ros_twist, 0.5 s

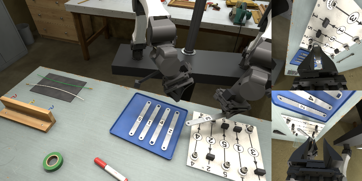R 449 -98 146, 2 64 -77, -100 0 -2, 45. L 466 99 92, 11 -30 -95, 92 40 -2, 20. Camera 910 -179 604, -71 -11 -70, -15 99 0

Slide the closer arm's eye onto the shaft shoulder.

right_twist: {linear: {x: 0.000, y: 0.000, z: 0.000}, angular: {x: 0.00, y: 0.00, z: 0.00}}
right_gripper: {position: 0.045}
left_twist: {linear: {x: 0.019, y: 0.072, z: -0.002}, angular: {x: 0.04, y: 0.02, z: 0.70}}
left_gripper: {position: 0.010}
